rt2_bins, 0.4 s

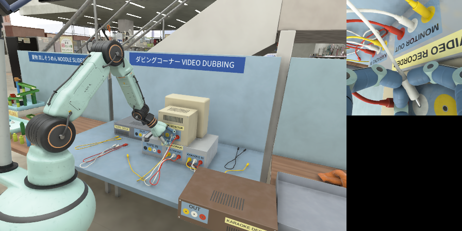R 534 -202 137, 40 -57 -72, 92 26 31, 7, tips 0 -11 131, 13 5 132, -9 1 130. Base. Camera -439 -662 622, 86 41 -29, 44 -90 4

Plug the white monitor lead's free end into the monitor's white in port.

0 129 131 128 148 126 132 255 128 128 128 127 128 128 128 129 129 128 128 128
